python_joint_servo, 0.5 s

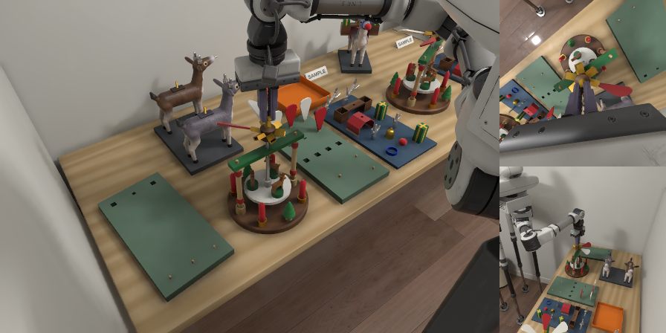R joints 39 98 -76 121 -76 98 -92, 611 151 262, 0 0 -100, 8 100 0, 6. Torso joints 672. Base. Camera 43 370 679, 71 -22 -67, -33 -94 -4
arm.servo_j([0.685, 1.702, -1.326, 2.114, -1.334, 1.708, -1.598])
arm.gripper.move(0.006)
torso.move(0.672)
base.move(0.000, 0.000, 0.000)

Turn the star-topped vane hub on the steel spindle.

arm.servo_j([0.655, 1.737, -1.362, 2.062, -1.284, 1.715, -1.786])
arm.gripper.move(0.007)
